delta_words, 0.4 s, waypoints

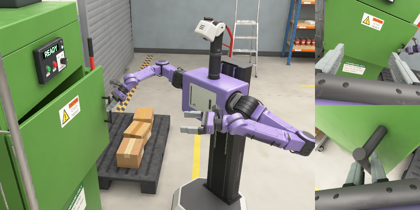R -305 811 1622, -65 67 -36, -48 0 88, 19. L 110 633 1121, -97 7 23, 22 -16 96, 94. Camera 1710, -1 44 90, 100 1 0

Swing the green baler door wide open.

R right 38 up 2 near 16 ccw 7 open 20 L right 1 near 1
